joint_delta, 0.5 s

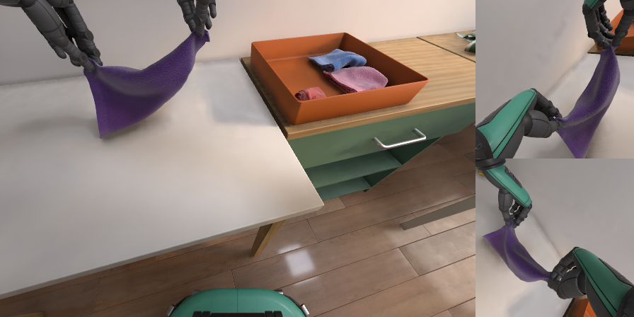R joints 131 20 -83 81 92 -65 20, 619 74 985, 8 7 -99, 70 71 10, 0, tips 15 40 124, 16 57 125, 4 53 126, -13 48 122, -27 50 109. L joints -21 107 66 117 83 -70 45, 570 268 947, 11 -2 -99, -99 3 -11, 0, tips 14 -39 126, 22 -54 126, 3 -52 126, -12 -47 122, -28 -49 110. Torso joints 82. Base. Head 0 32. Camera 245 0 1088, 60 0 -80, 0 -100 0

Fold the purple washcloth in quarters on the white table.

R562522509549513475568500t505534482i503480491m501489494 L557469533538543450481500t506460480i497522490m502512493r500499500l500500500 T499 B500500500
